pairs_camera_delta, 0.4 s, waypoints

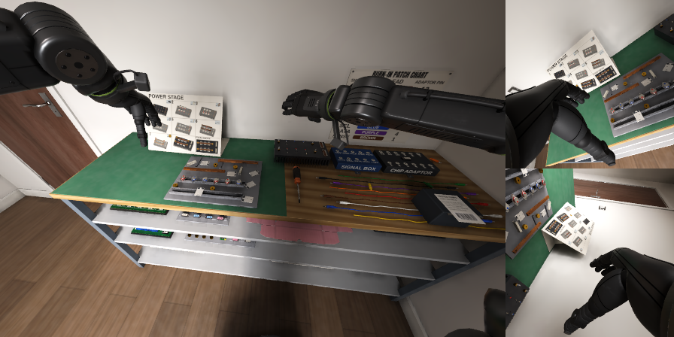R 142 -154 491, 18 -10 98, -94 -32 14, 81, tips 13 -10 103, 18 89 104, 3 90 105, -11 90 102, -24 88 86. L -248 -90 411, 0 76 65, 13 64 -75, 81, tips 13 10 103, 18 -89 104, 3 -90 105, -11 -90 102, -24 -88 86. Base. Camera 541, 0 -76 -65

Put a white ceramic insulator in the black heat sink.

R: position x=+18 y=+43 z=-21 rotation rx=-33.6 ry=+9.4 rz=+46.5 thumb thumb_x=+0 thumb_y=+0 thumb_z=+0 ring ring_x=+0 ring_y=+0 ring_z=+0 little little_x=+0 little_y=+0 little_z=+0 | L: position x=+0 y=+0 z=+0
